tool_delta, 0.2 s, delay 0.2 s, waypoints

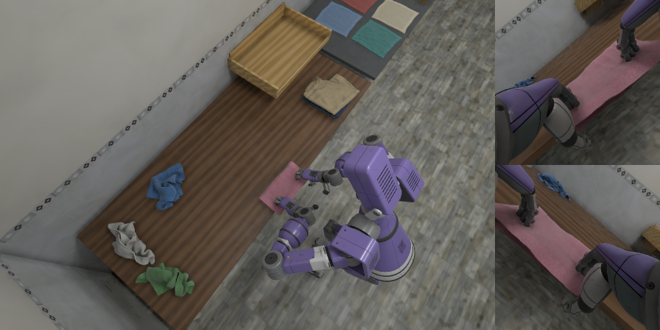R 348 1561 599, -10 99 6, -88 -12 46, 63, tips 15 8 124, 21 85 125, 4 85 125, -13 85 122. L 235 1561 454, -8 99 8, 67 11 -73, 62, tips 15 -9 124, 21 -85 126, 4 -85 125, -13 -86 121. Base. Camera 1583, 2 91 41, 100 -2 0

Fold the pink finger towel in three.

R500497505474500500501t500500500i500500500m500500500r500500500 L500503505526501500501t500501500i500500500m500500501 B500500500
